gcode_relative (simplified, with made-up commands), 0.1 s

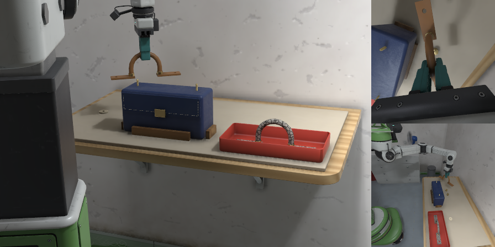R 846 -188 215, 1 0 -100, 99 15 1, 14. Base. Camera -962 -239 595, 95 -4 -32, -5 -100 -3

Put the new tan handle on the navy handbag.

G91 G1 X-18.9 Y-6.8 Z9.7 A-0.1 B0.0 C-5.4 S0.2
